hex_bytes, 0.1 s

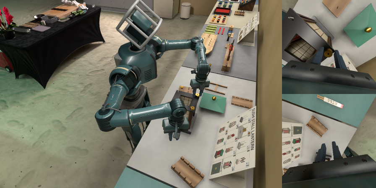R 130 766 541, 0 100 1, -99 0 -11, 21. L 347 851 942, -1 100 -1, 99 1 14, 35. Base. Camera 1086, -2 66 75, 100 4 0

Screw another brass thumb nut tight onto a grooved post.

800800800800800800CFB7FB8028038008017CBAF1800800800
